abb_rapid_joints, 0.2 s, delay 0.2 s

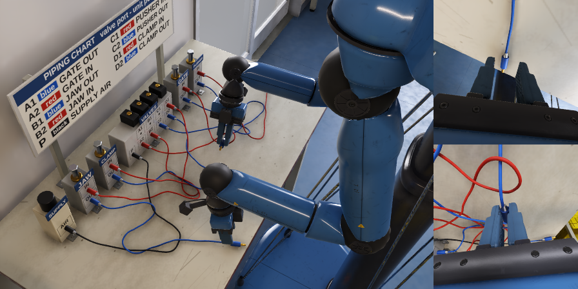R joints -19 0 100 19 -97 -80, 401 -26 86, -6 33 -94, -98 -21 -1, 12. L joints 7 -24 118 2 -104 -165, 247 227 60, -17 -6 -98, 36 -93 0, 34. Torso joints 715. Base. Camera 43 733 1030, 29 -59 -76, -87 -49 4
T_ROB_R: MoveAbsJ [-19.1,-0.2,100.4,19.5,-97.0,-80.0], vmax, fine, tool0;
T_ROB_R: g_MoveTo 12.2;
T_ROB_L: MoveAbsJ [7.1,-24.0,118.4,2.5,-104.4,-165.4], vmax, fine, tool0;
T_ROB_L: g_MoveTo 34.2;
Set_torso [714.9];
Set_base [0.0,0.0,0.0];

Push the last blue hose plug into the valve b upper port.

T_ROB_R: MoveAbsJ [-25.3,5.0,99.0,12.0,-88.1,-37.0], vmax, fine, tool0;
T_ROB_R: g_MoveTo 7.0;
T_ROB_L: MoveAbsJ [7.1,-24.0,118.5,2.5,-104.3,-165.4], vmax, fine, tool0;
Set_base [-0.1,0.0,0.0];
